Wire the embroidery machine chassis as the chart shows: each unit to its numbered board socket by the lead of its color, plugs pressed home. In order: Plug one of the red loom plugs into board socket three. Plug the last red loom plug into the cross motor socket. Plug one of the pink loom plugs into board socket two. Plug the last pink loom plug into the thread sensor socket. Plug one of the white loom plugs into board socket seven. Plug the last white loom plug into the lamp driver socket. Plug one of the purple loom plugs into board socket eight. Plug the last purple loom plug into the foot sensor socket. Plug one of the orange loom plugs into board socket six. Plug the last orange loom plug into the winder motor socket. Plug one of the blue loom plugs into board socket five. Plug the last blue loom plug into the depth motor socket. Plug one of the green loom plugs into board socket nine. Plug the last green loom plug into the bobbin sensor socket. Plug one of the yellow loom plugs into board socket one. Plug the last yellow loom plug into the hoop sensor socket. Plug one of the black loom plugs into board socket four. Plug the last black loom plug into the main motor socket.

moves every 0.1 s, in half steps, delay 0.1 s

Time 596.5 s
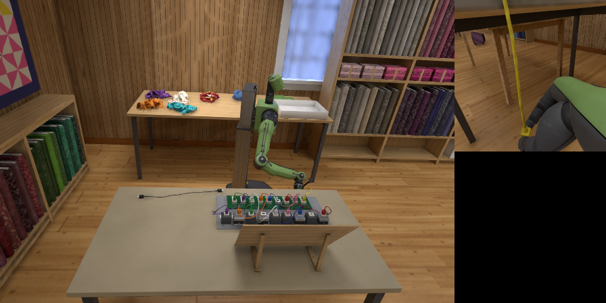C528 R636785597537578450424495436004t515532625i516559626m506543574r490540566e568733653

Rt501510497i502490496m500500497r500500497
Rt501514495i502487494
Ri502488495m500500497r500500497
Rt501514495i502487495m500500497r500500497
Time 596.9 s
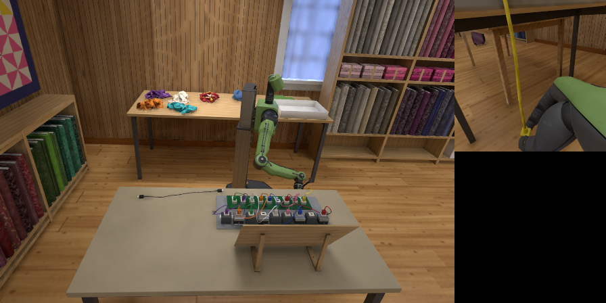C528 R636785597537578450424495436003t515533624i516557625m506544572r490540564e568733653

Rt501514496m500500497
Rm500500497r500500497
hold
R500498506t502514496m500500497r500501497
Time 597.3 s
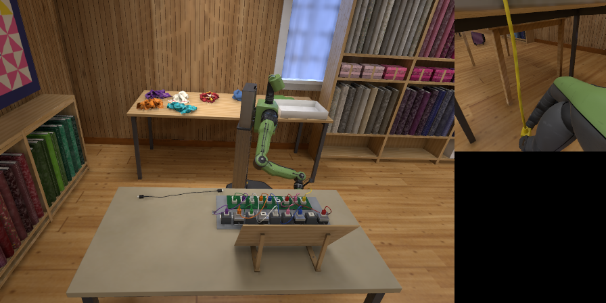C528 R636785597537578450424495436002t515533624i516557625m506544568r490540560e568733653

R499488531
R498472554499498501500m500500497r500501498
R499434545491490511500
R502398523481480521500m500501497r500501498
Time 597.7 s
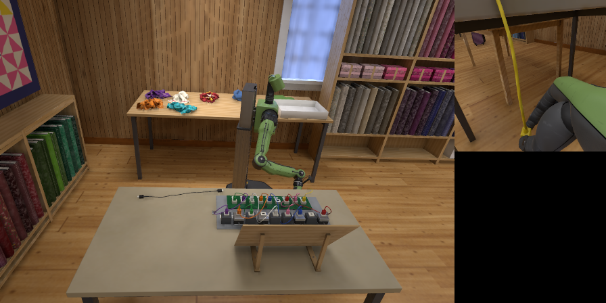C528 R635782603537578450424494435002t515533624i516557625m506544566r490541557e566732653

R510378502474474527500
R517374486469472532500
R524378488468472533500
R528384495468472533500
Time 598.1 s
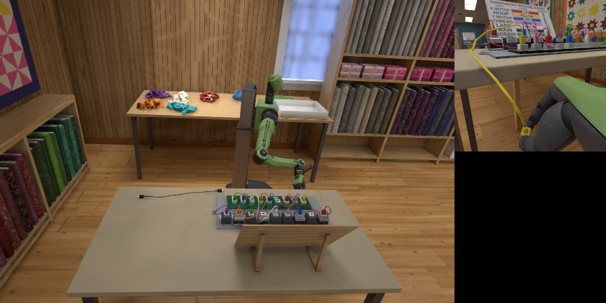C528 R638754604531574440443464426003t515533624i516557625m506545563r490542556e568708640

R528404504472478529500
R524428508478482523500
R514462506488490514500
R504488502
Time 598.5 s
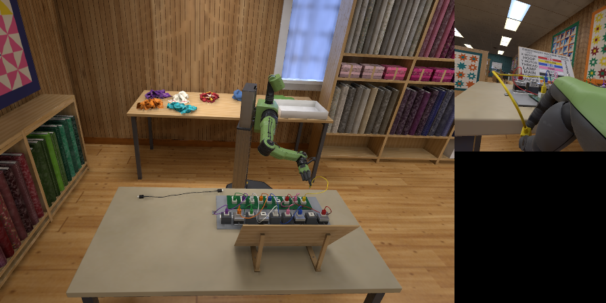C528 R643737604527568432463442427003t515533624i516557625m506545563r490542556e572694636

hold
hold
hold
R500498500
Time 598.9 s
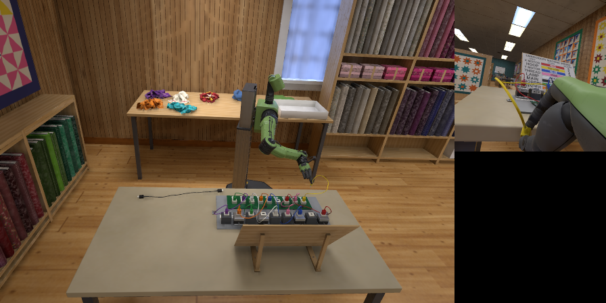C528 R643735604527568432465441427003t515533624i516557625m506545563r490542556e573693636

R500490500e500492500
R500476500e500476500
R500460500e500460500
R499448501e501454499
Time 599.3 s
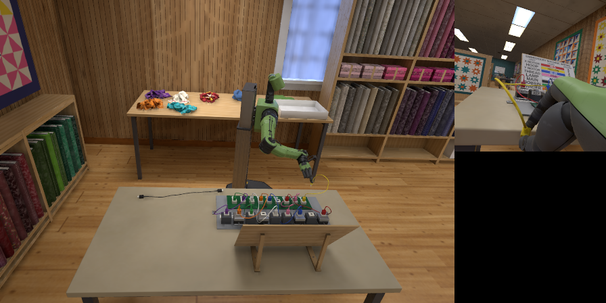C528 R643733604527568432465441427003t515533624i516557625m506545563r490542556e573691636

R499444501e501454499
R500446500e501454499
R499452499e500454500
R497460500e500454500
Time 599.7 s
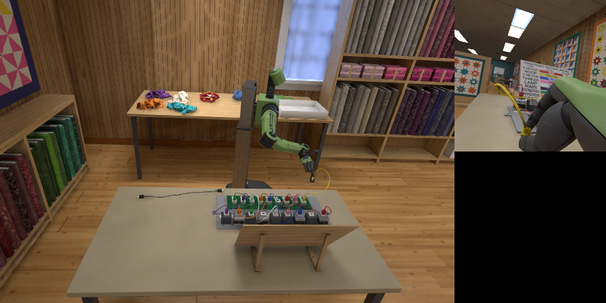C528 R644721604526568431465440428003t515533624i516557625m506545563r490542556e573681636

R497472500500498500500e500458500
hold
hold
hold
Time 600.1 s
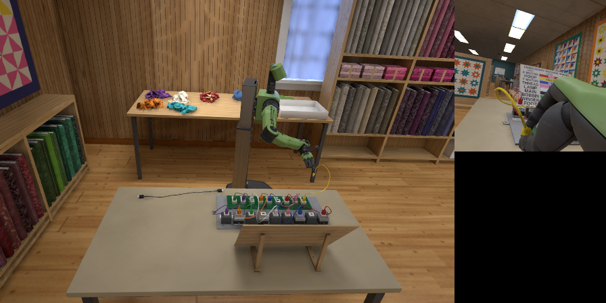C528 R643715604527568431465440428003t515533624i516557625m506545563r490542556e573672636

hold
hold
hold
B501500499
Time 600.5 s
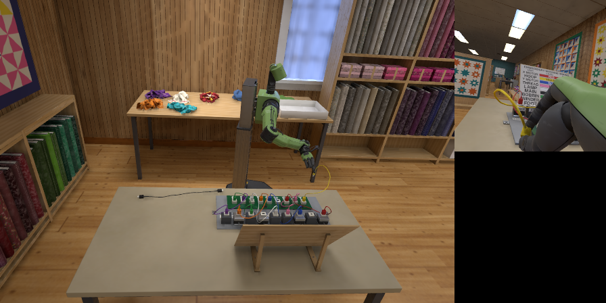C528 R643715604527568431465440428003t515533624i516557625m506545563r490542556e573673636

B507500495
B518500487
B530499477
R504502499 B541499468
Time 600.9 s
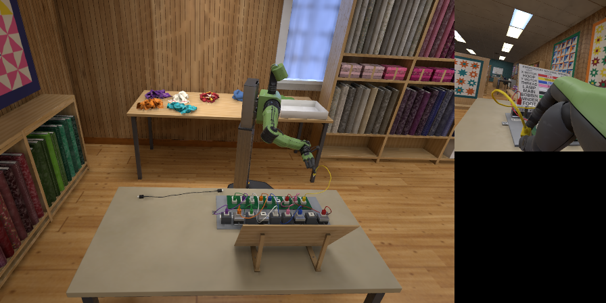C528 R644715602525567431463440429003t515533624i516557625m506545563r490542556e574673635

B550498463
B557498457
B562497454
B564497452
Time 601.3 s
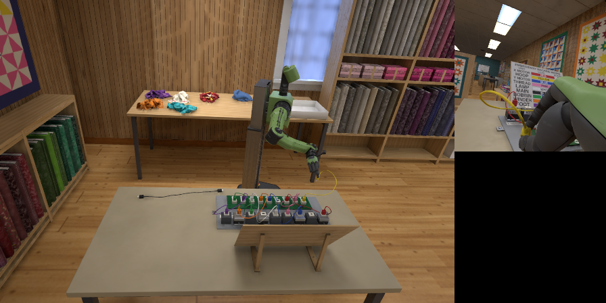C528 R646715587515567428454440435003t515533624i516557625m506545563r490542556e582673630

B564497453
B561498455
B557498458
B548498463
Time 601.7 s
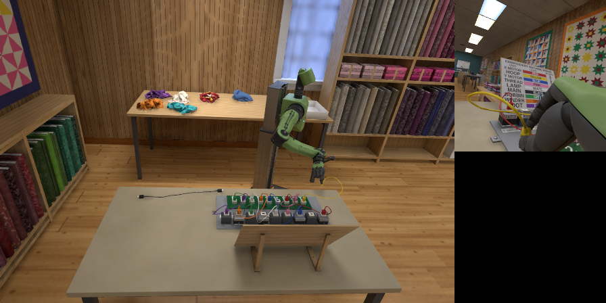C528 R647715574506568426446440441003t515533624i516557625m506545563r490542556e588673625

B539499470
B529499479
B518499487
hold
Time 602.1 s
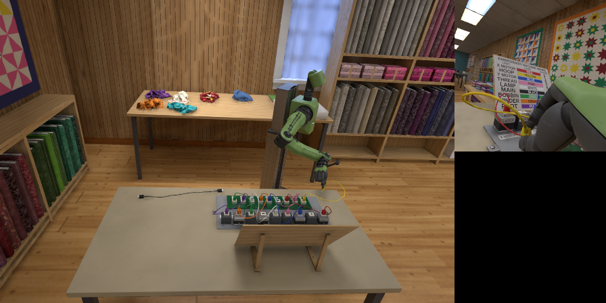C528 R646715565500568426441440445003t515533624i516557625m506545563r490542556e592673621

hold
hold
R501498501
hold
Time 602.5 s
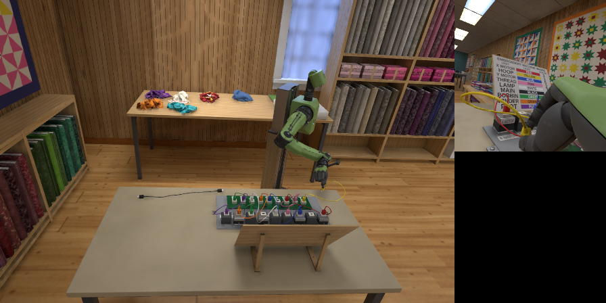C528 R646715565500567426441440446003t515533624i516557625m506545563r490542556e593673620

hold
hold
R491494484500500514500
R480486461498502527500
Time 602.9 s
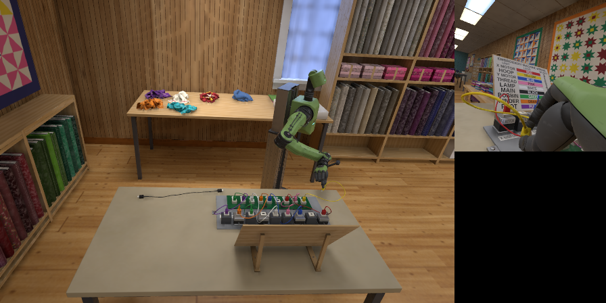C528 R646715565499568426442440445003t515533624i516557625m506545563r490542556e593673620

R472472438495506532500
R463456425493512531500
R456438418491522514500
R447426418489528494500
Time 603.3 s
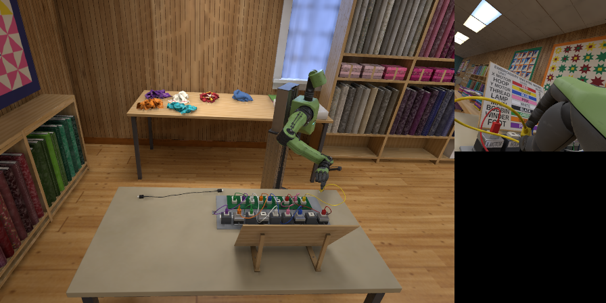C528 R638707550479562425453426452003t515533624i516557625m506545563r490542556e595667619

R439426423488534478500t503515495i502488496r500501500
R431430430488536470500
R431442441490536463500
R434458450493534457500
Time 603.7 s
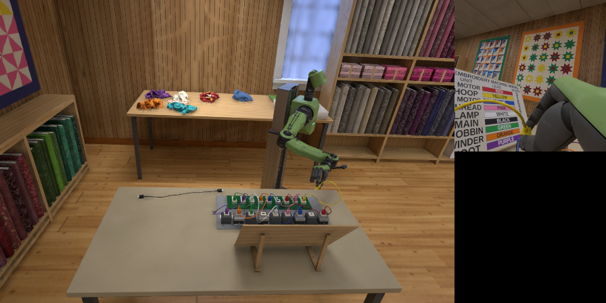C528 R624692534470561427431433472003t516534624i516557626m506545563r490543555e595672619

R442476459497532453500
R453492465501528452500
R468510469504524452500
R482524473506522451500
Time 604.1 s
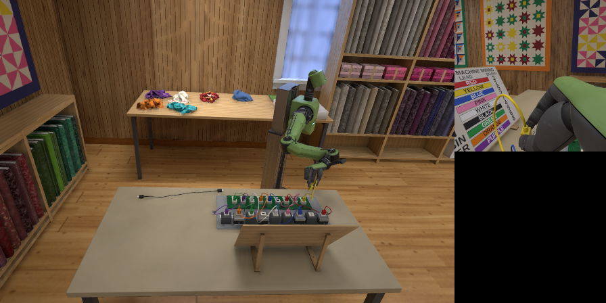C528 R613688525478571433408462490002t516534624i516558626m506545563r490543555e601680618

R505540476509516451500
R522552479511512456500t501513496i502486495
R522562488509508472500
R510564496505506490500
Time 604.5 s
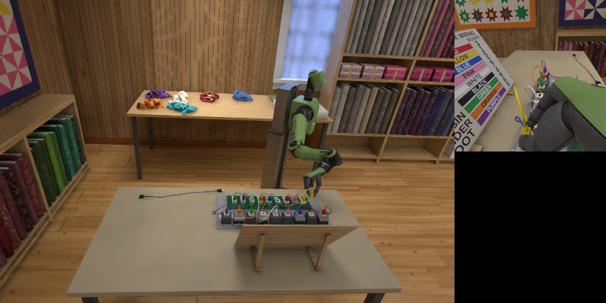C528 R615698520496581441400495500002t516534624i516557626m506545563r490543555e614684614

R501542499
R500512500500500500500
hold
hold
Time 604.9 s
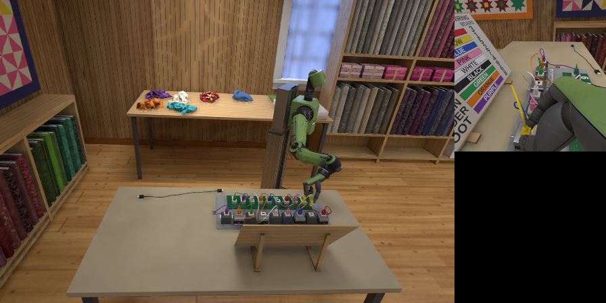C528 R615706520497582442400497502003t516534624i516557626m506545563r490543555e617687615

hold
hold
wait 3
R506516489497496497500
R509536478496492496500
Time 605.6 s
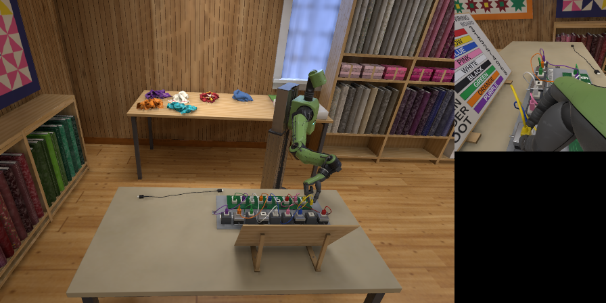C528 R616706520497582442400497502003t516534624i516557626m506545563r490543555e617687614

R509544483497494497500
R504542493
R501524499
hold
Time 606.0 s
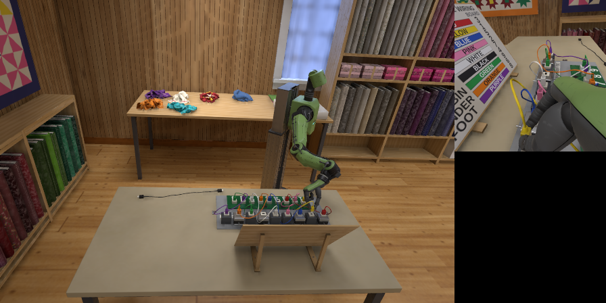C528 R617714517501581441400499498003t516534624i516557626m506545563r490543555e619689615

hold
R500500500
hold
R501502499500498500500t501517494i503482493
R503506500500496503500t501518494i503481493
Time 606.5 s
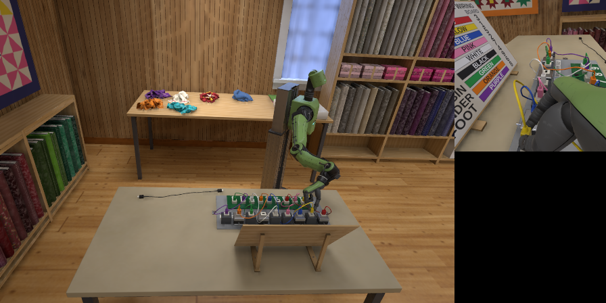C528 R617715516501581441400499498003t516534624i516557626m506545563r490543555e619690615

R503510500
R501510499
R501508501
R504510504
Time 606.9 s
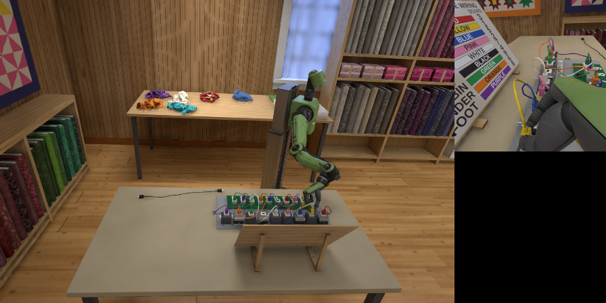C528 R618716516501580440400498496002t515534624i516557626m506545563r490543555e619691615

R504508504501500501500
R505508506
R507508504501500501500
R508508506
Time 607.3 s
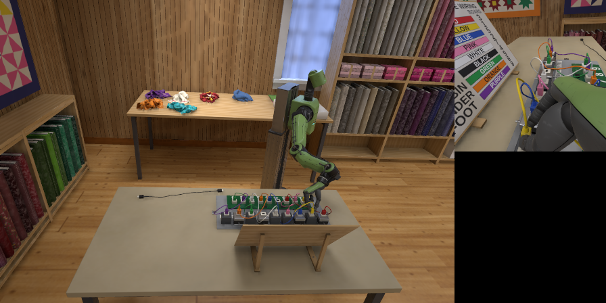C528 R618717517500580440400497496002t515534624i516557626m506545563r490543555e618691616

hold
R501506501
R500508500
R499508496
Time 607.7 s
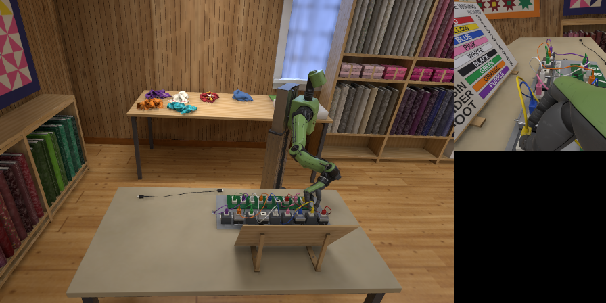C528 R618717518499580441400497497002t515534624i516557626m506545563r490543555e618692616

R500510494500498500500
R500512494501496501500
R499514496
R499516496501498501500
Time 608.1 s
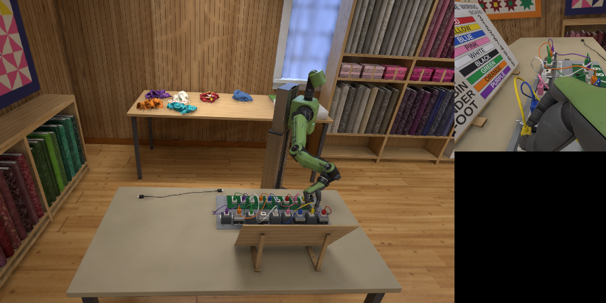C528 R618717517500580440400496495002t515534624i516557626m506545563r490543555e618692616

hold
hold
R500516500501498501500t501522492i504477490
R500520500503498503500t503531486i507469483
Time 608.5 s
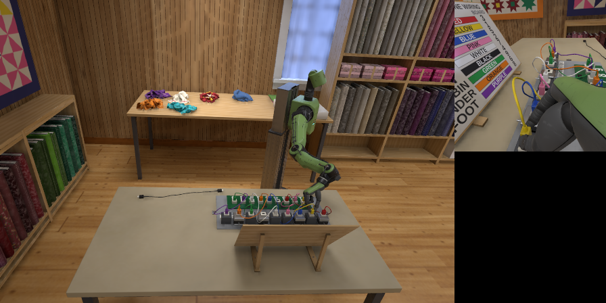C528 R618718517500580440400496494002t516534624i516557626m506545563r490543555e618692616

R499522499503498503500t503532485i507468482
R500526497503496503500
R500528497503496503500
R500528497503496503500
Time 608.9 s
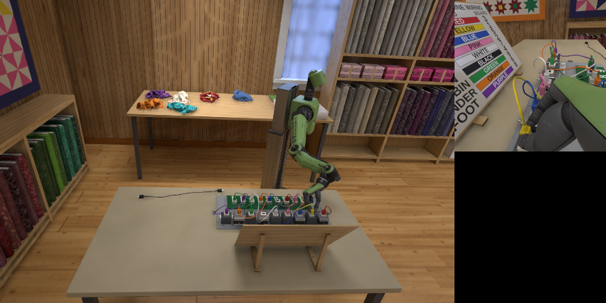C528 R618719517500580440401494492001t517534624i516557625m506545563r490543555e617692616

R500526497503496503500
R499530496503496503500
R499530496
hold
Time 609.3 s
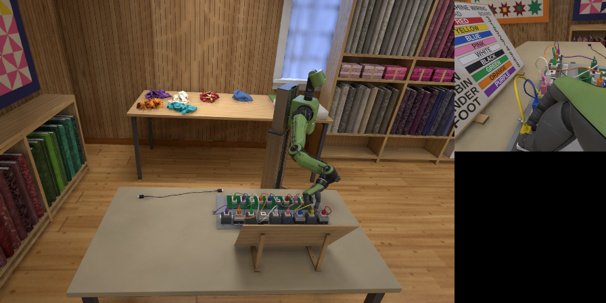C528 R618719517500580440401492489001t517535624i516557625m506545563r490543555e617693617

hold
R499518496503504497500t500516494i503482493
R497510497503508494500t500499500i500499500
R497508497504506496500t500499500i500502500
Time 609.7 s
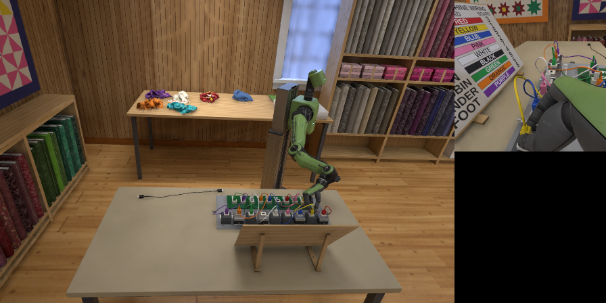C528 R618719517500580440401493491002t517534624i516557625m506545563r490543555e617693617

Rt501498500i500503500
Rt501498500i500504500
Rt500496500i499507500m500500502r500499502
Rt498496500i499505500m500497504r500499505
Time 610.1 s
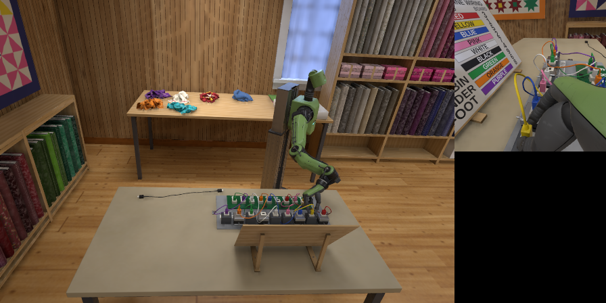C528 R618720517500581441400494493007t518530624i516561626m506545563r490543556e618693616

Rt498498500m500500505r500499505
Rt498500500m500500504r500499505
R501498504m500500507r500499505
R504488521506506503500r500499504
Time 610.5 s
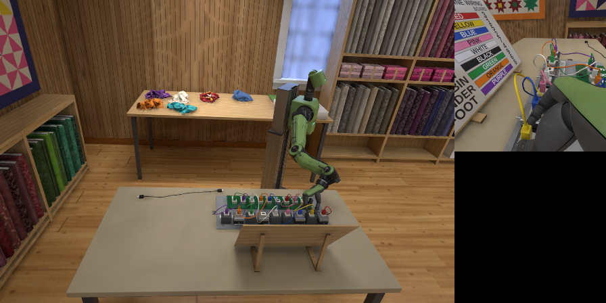C528 R618720517500581441400494493012t515528624i515565626m506544568r490542562e618693616

R503476541511510509500m500500505r500499503
R501450557514508517500
R501430565515502525500t500496501i500504500
R500432555522490529500i500505500
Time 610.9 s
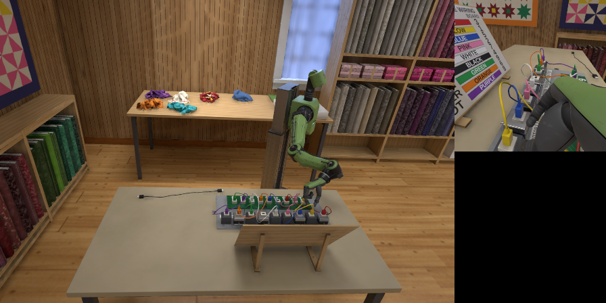C528 R618713526489585448401485497011t515528624i515565626m507543574r490540566e615692617

R499450540532478531500t500496500
R495466524536474529500
R494480511536472527500
R493486504536470524500
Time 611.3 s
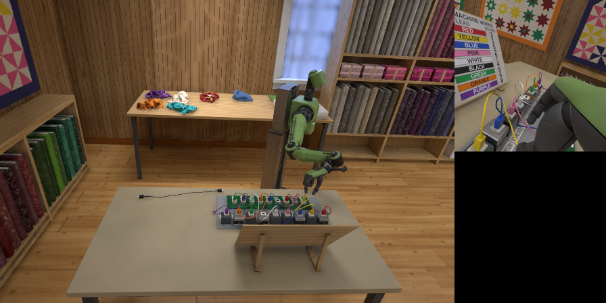C528 R617703535476591465409467476018t515524624i515570626m507544574r490540566e610688617

R491488503536470524500
R490490501535472525500
R490490501532472522500
R492490500528476518500
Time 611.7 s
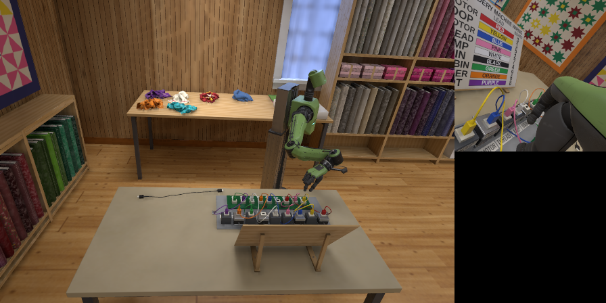C528 R614701536465592483424462447018t515524624i515570626m507544574r490540566e609686616

R493492498522482515500
R496496501511490509500
hold
R500500500500500500500
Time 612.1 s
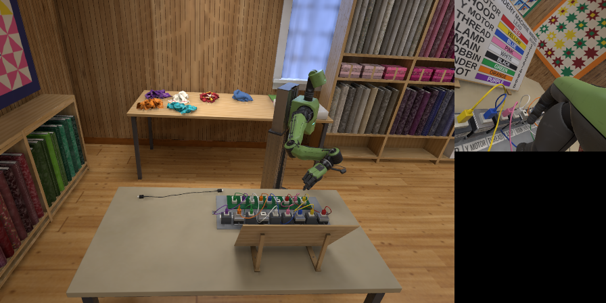C528 R613699536458590491434463435018t515524624i515570626m507544574r490540566e609685616

hold
B500500501
B497500502
B492500505
B485500507
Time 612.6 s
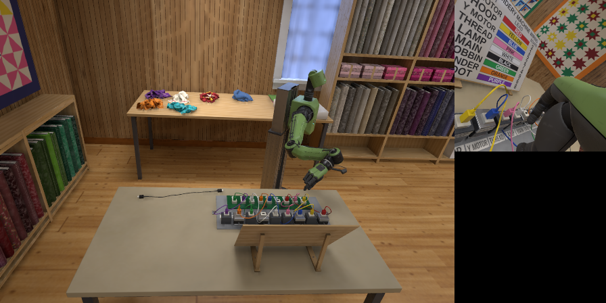C528 R614699536458591491435463434018t515524624i515570626m507544574r490540566e609685616

B479500508
B473500508
R499498501 B468500510
B463500513
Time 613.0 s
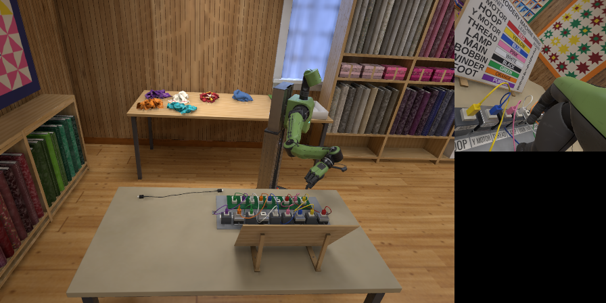C528 R616699540459590489438463431018t515524624i515570626m507544574r490540566e608685619

B457500517
B452500520
B448500524
R501500501 B444500528
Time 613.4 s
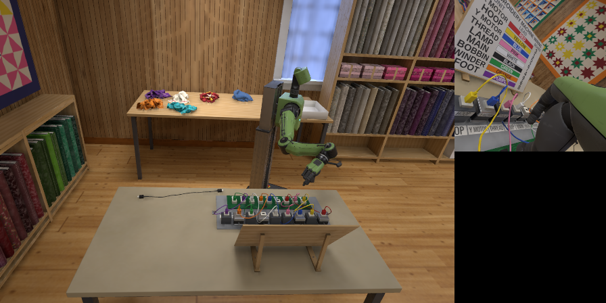C528 R614699548460590486443463426018t515524624i515570626m507544574r490540566e600685626

B440500532
B436500536
B434499539
B432499542
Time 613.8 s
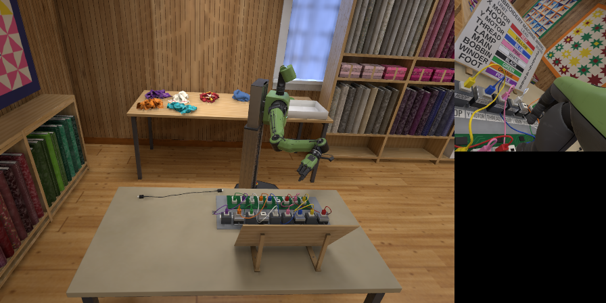C528 R610699560462591481453463420018t515524624i515570626m507544574r490540566e585685636

B430499542
B429499544
B428498546
B427498547
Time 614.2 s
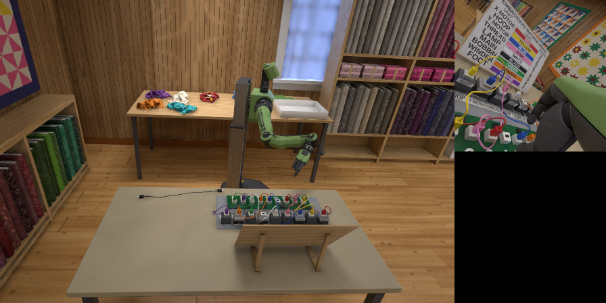C528 R606699571465591477462463415018t515524624i515570626m507544574r490540566e575685643

B427498546
B429498544
B430498544
B431498543
